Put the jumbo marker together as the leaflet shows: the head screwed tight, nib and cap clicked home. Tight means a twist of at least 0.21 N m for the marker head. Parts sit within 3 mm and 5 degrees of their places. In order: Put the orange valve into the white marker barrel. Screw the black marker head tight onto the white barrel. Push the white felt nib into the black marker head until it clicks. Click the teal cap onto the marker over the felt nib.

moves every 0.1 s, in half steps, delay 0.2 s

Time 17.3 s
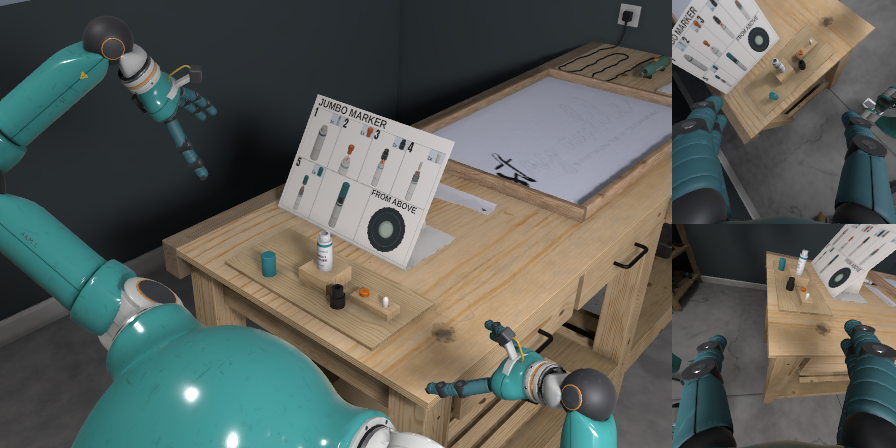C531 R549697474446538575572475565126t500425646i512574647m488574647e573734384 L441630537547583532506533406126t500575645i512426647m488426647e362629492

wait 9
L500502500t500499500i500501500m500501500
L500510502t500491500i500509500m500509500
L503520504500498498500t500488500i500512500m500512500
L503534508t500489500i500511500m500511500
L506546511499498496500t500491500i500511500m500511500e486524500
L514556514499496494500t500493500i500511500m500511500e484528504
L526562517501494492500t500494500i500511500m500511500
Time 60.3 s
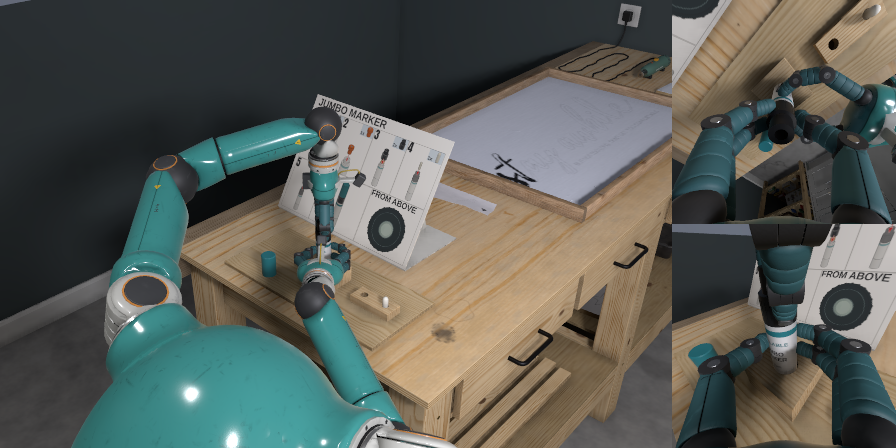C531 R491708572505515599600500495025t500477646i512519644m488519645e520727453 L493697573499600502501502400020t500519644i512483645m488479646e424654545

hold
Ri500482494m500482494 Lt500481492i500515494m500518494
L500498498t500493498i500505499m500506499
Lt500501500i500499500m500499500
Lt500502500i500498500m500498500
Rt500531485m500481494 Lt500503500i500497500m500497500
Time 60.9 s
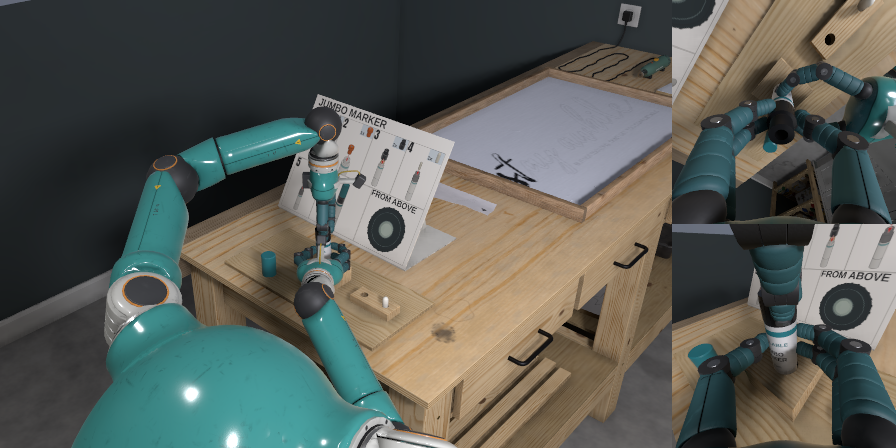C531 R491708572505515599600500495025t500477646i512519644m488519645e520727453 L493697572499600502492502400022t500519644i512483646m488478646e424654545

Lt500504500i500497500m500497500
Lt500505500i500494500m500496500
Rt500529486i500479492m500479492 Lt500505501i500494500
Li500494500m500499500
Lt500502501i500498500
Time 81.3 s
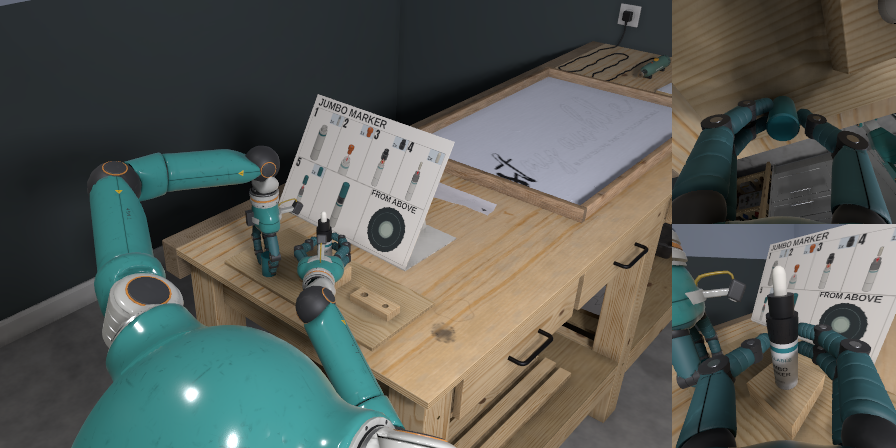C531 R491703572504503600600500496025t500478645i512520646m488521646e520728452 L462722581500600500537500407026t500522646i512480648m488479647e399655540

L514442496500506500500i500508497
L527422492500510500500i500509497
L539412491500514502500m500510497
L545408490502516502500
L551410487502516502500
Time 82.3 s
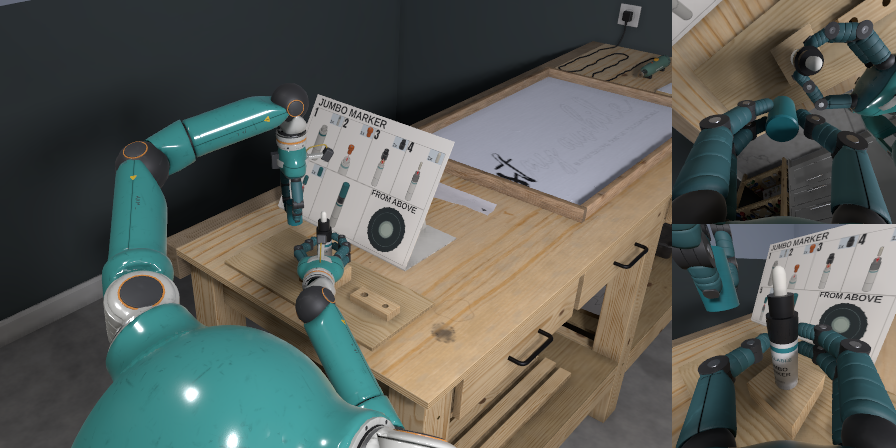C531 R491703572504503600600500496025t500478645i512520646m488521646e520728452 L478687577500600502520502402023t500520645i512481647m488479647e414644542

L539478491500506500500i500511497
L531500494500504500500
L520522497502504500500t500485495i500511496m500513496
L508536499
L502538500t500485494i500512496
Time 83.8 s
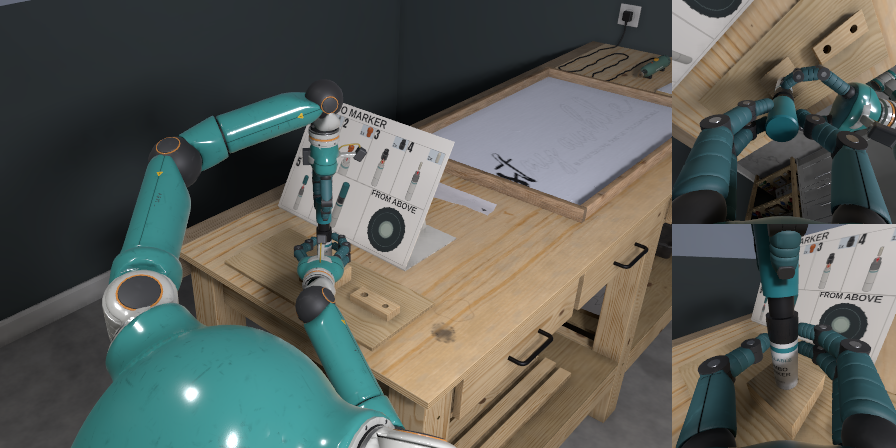C531 R491703572504503600600500496025t500478645i512520646m488521646e520728451 L493685573498600502509502400023t500520645i512481647m488480647e427644543

hold
L500510500
L500520502
L500522502
L500518500
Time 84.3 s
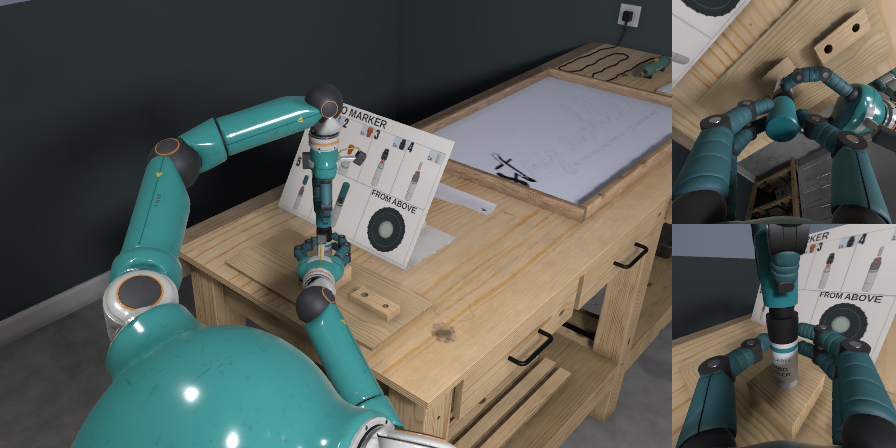C531 R491703572504503600600500496025t500478645i512520646m488521646e520728451 L493686573498600502509502400023t500520645i512481647m488480647e426645543

L500518500
L498522502m500514495
L498522502
Rt500529486m500478491
hold
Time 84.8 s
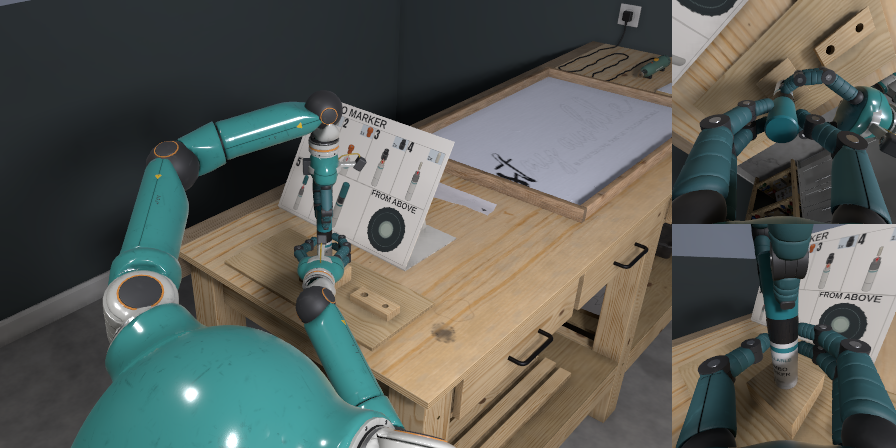C531 R491703572504503600600500496025t500478645i512520646m488521646e520728451 L493690573499600502509502400022t500520645i512481646m488480646e425646543

hold
L498512502
L498504502
L498498502
L498494502
L500494502
L500494500
hold
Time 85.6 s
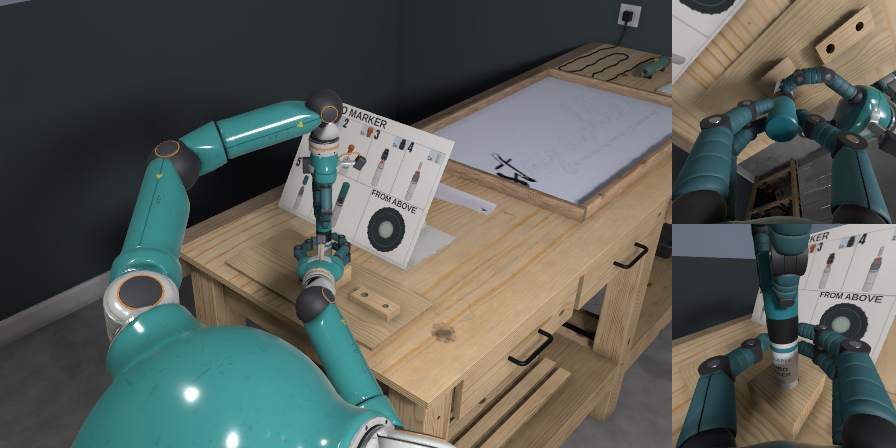C531 R491703572504503600600500496025t500478645i512520646m488521646e520728452 L493689573498600502509502400022t500520645i512481647m488480646e426646543

hold
L500500500
Rt500522491i500485495m500483494 L500504502t500488496i500510497m500510497
Rt500508498i500495499m500494499 Lt500496499i500503499m500504499
Rt500499500i500501500m500501500 L500502500t500501500i500499500m500499500
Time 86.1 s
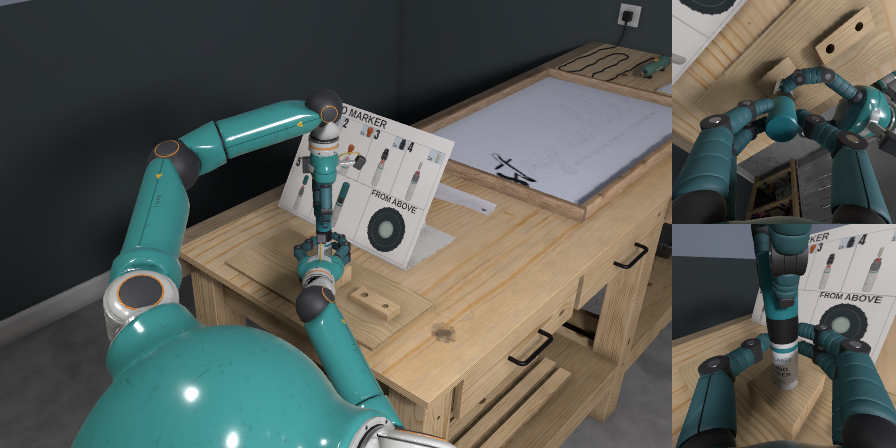C531 R491703572504503600600500496025t500478645i512520646m488521646e520728452 L493689573498600502509502400023t500520645i512481647m488479646e425646543

Rt500498500i500502500m500502500 Lt500502500i500498500m500498500
Rt500497500i500503500m500503500 Lt500503500i500497500m500497500
Rt500496500i500504500m500504500 Lt500504500i500496500m500496500
Rt500489499i500510500m500510500 Lt500512500i500487500m500488500
Rt500491499m500508500 L500500500i500489500m500491500
Rt500494500 Li500492500
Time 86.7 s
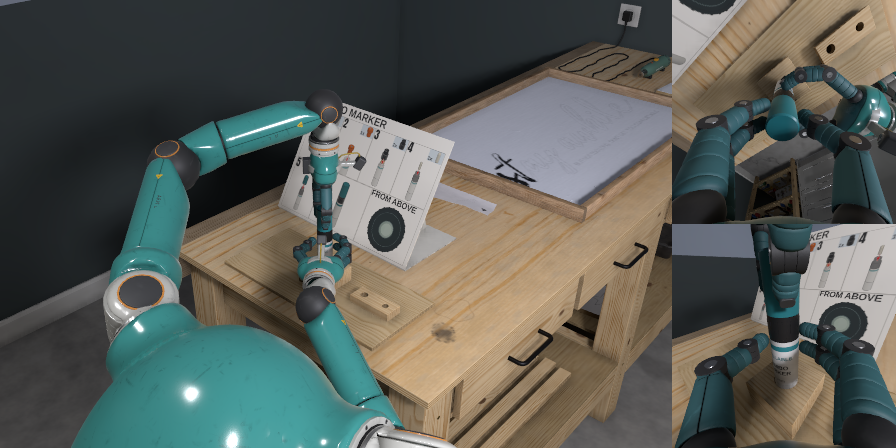C531 R491703572504503600600499496034t500474646i512525646m488525646e520728451 L493689573498600502509502400031t500524646i512476647m488475647e426646543

hold
Rm500501500
hold
R500498498 L500496500
R498498486 L500484500
R498498472 L500470500
R500496454 L500454498
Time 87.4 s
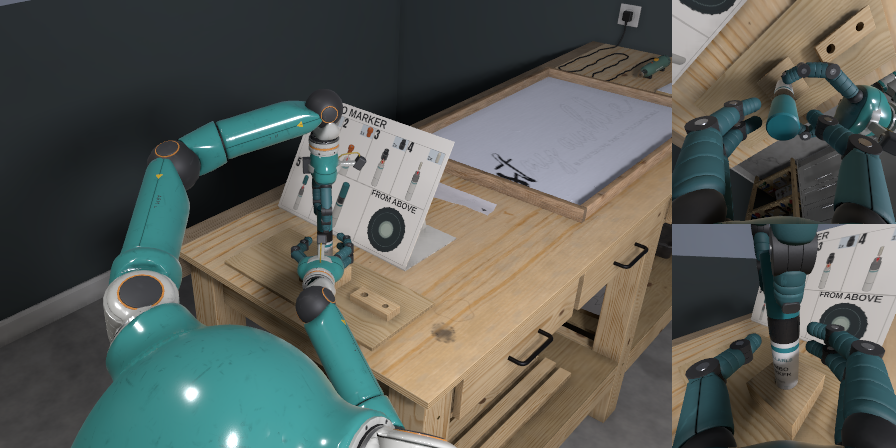C531 R491703572504503600600499496050t500466646i512533646m488532646e520728451 L493689573498600502509502400050t500534646i512467647m488467647e426646543

R500492437 L496444497
R499492428e513534462 L485448492509500495500
R498492426e513532462 L470458486521500487500e436478488
R497492428e509530462 L459470483526500484500
R495492434e503524465 L459480481528500484500
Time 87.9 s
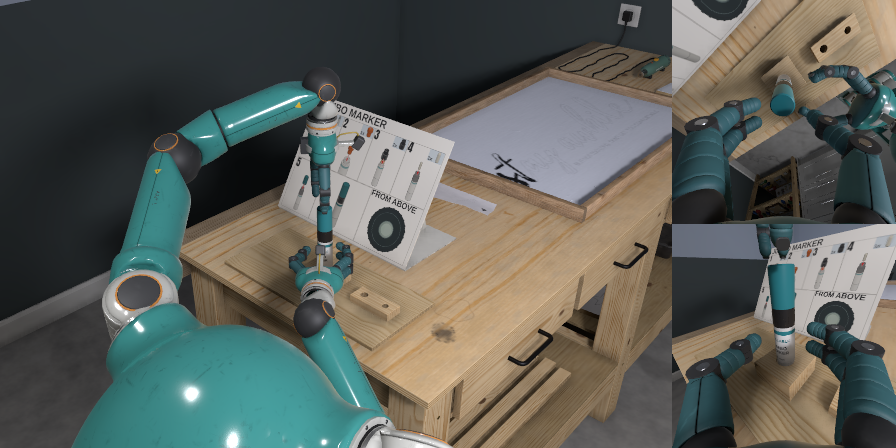C531 R491701560504503600600500496050t500466646i512533646m488532646e522735444 L492678573498600503509503400050t500534646i512467647m488467647e425641542

R498494452 L461486481528498482500
R500496470 L461488481528498482500
R500498486 L457490481528500482500
L457488481526500484500
R500500498 L463488483521500487500
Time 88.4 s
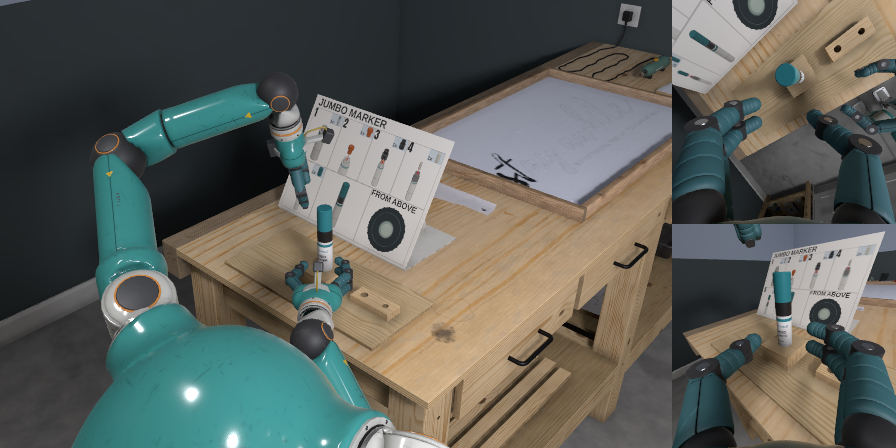C531 R490699543504503600600500496050t500466646i512533646m488532646e523741436 L481671569515594530512529405050t500534646i512467647m488467647e401640537

L472490486515500490500
L485494492509500495500
R500500502
L500500500
hold
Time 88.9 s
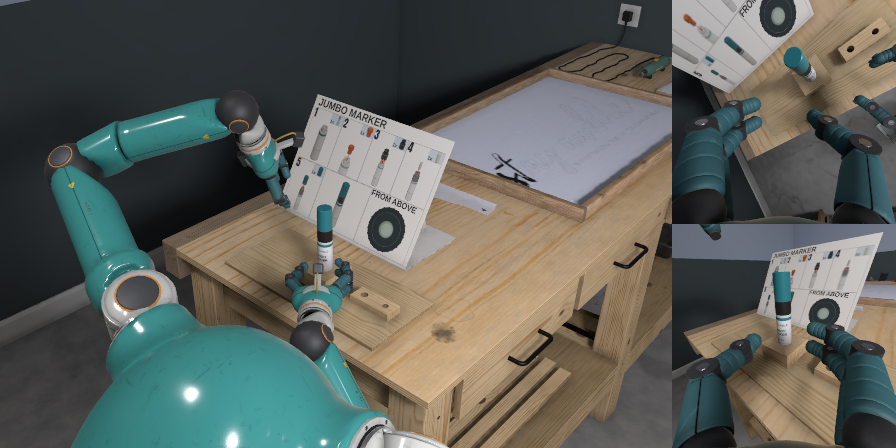C531 R490699542504503600600500496050t500466646i512533646m488532646e523741435 L473668565526585547516544412050t500534646i512467647m488467647e386641530

hold
hold
hold
hold
hold
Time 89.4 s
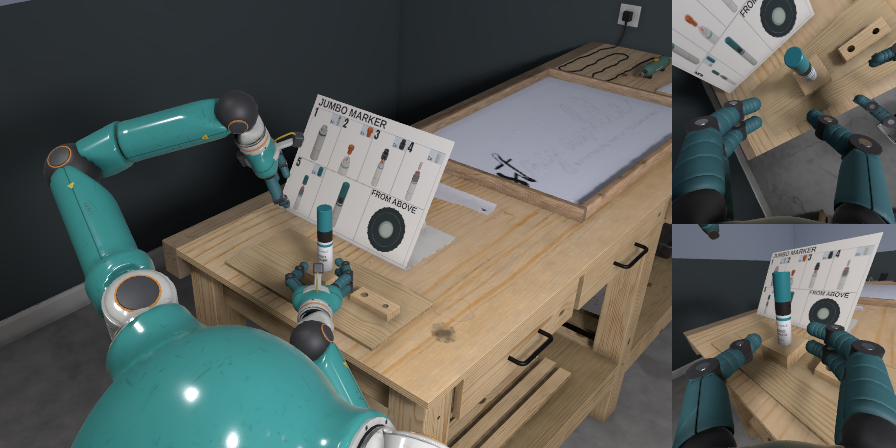C531 R490699542504503600600500496050t500466646i512533646m488532646e523741435 L473668565526585547516544412050t500534646i512467647m488467647e386641530

hold
hold
hold
hold
hold
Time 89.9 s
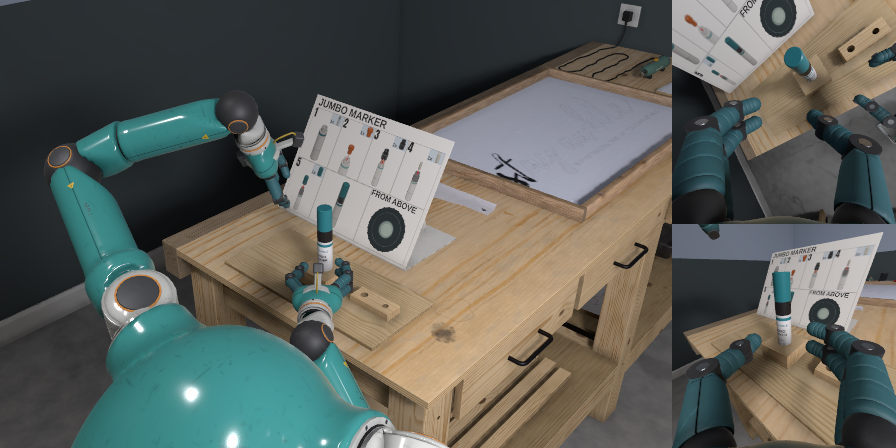C531 R490699542504503600600500496050t500466646i512533646m488532646e523741435 L473668565526585547516544412050t500534646i512467647m488467647e386641530

done
